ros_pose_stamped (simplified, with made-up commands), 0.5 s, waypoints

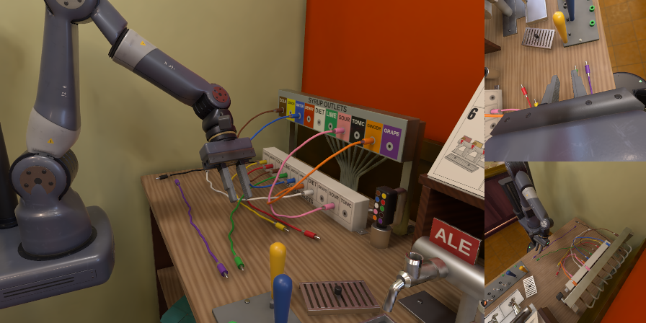R 434 -196 1030, 6 -61 -79, -100 -9 0, 25. Base. Camera 164 -813 1335, 38 86 -32, 91 -41 0
pose: {position: {x: 0.4345, y: -0.1958, z: 1.0303}, orientation: {x: 0.700, y: -0.637, z: 0.239, w: 0.218}}
gripper: {position: 0.0253}
base: {forward: 0.0000, left: 0.0000, turn_left: 0.000}

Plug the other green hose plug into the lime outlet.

pose: {position: {x: 0.4199, y: -0.2230, z: 0.9424}, orientation: {x: 0.641, y: -0.696, z: 0.217, w: 0.240}}
base: {forward: -0.0002, left: 0.0000, turn_left: 0.000}
